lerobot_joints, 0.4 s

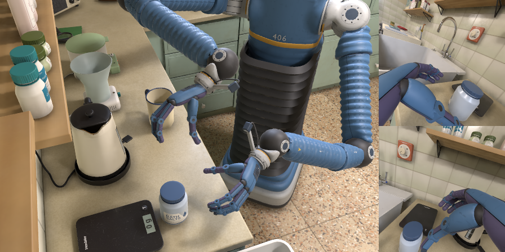R joints 119 26 -103 96 -134 89 -51, 911 -61 1049, 56 11 -82, 58 -76 30, 88, tips 15 -10 141, 23 93 142, 6 93 142, -10 93 138. L joints 52 21 -32 100 15 -50 98, 928 38 913, 51 -79 -34, -85 -52 -10, 116, tips 15 26 139, 23 -110 142, 7 -110 142, -10 -110 137. Torso joints 234. Camera 1517 281 1724, -66 -34 -67, -44 90 -2
{"right_j1.pos": 119.0, "right_j2.pos": 25.9, "right_j3.pos": -103.2, "right_j4.pos": 95.5, "right_j5.pos": -134.1, "right_j6.pos": 88.6, "right_j7.pos": -50.9, "right_grip.pos": 76, "right_thumb_x.pos": 14.8, "right_thumb_y.pos": -10.2, "right_thumb_z.pos": 141.1, "right_index_x.pos": 23.2, "right_index_y.pos": 93.2, "right_index_z.pos": 142.4, "right_middle_x.pos": 6.0, "right_middle_y.pos": 93.1, "right_middle_z.pos": 142.3, "right_ring_x.pos": -10.4, "right_ring_y.pos": 93.2, "right_ring_z.pos": 137.6, "left_j1.pos": 51.5, "left_j2.pos": 20.7, "left_j3.pos": -32.2, "left_j4.pos": 100.0, "left_j5.pos": 15.1, "left_j6.pos": -50.4, "left_j7.pos": 97.5, "left_grip.pos": 100, "left_thumb_x.pos": 14.7, "left_thumb_y.pos": 26.2, "left_thumb_z.pos": 139.0, "left_index_x.pos": 23.3, "left_index_y.pos": -109.8, "left_index_z.pos": 142.3, "left_middle_x.pos": 6.5, "left_middle_y.pos": -110.2, "left_middle_z.pos": 142.3, "left_ring_x.pos": -10.3, "left_ring_y.pos": -110.5, "left_ring_z.pos": 136.9, "t1.pos": 233.6}

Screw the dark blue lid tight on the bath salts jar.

{"right_j1.pos": 119.3, "right_j2.pos": 27.8, "right_j3.pos": -103.6, "right_j4.pos": 99.3, "right_j5.pos": -137.1, "right_j6.pos": 87.6, "right_j7.pos": -49.0, "right_grip.pos": 76, "right_thumb_x.pos": 14.7, "right_thumb_y.pos": -10.9, "right_thumb_z.pos": 141.4, "right_index_x.pos": 23.2, "right_index_y.pos": 93.0, "right_index_z.pos": 142.4, "right_middle_x.pos": 6.4, "right_middle_y.pos": 93.6, "right_middle_z.pos": 142.3, "right_ring_x.pos": -10.4, "right_ring_y.pos": 93.4, "right_ring_z.pos": 137.6, "left_j1.pos": 51.4, "left_j2.pos": 22.2, "left_j3.pos": -31.8, "left_j4.pos": 101.5, "left_j5.pos": 16.7, "left_j6.pos": -51.0, "left_j7.pos": 97.3, "left_grip.pos": 100, "left_thumb_x.pos": 14.5, "left_thumb_y.pos": 26.1, "left_thumb_z.pos": 139.4, "left_index_x.pos": 22.6, "left_index_y.pos": -109.9, "left_index_z.pos": 142.4, "left_middle_x.pos": 6.5, "left_middle_y.pos": -110.4, "left_middle_z.pos": 142.3, "left_ring_x.pos": -10.3, "left_ring_y.pos": -110.3, "left_ring_z.pos": 137.0, "t1.pos": 234.4}
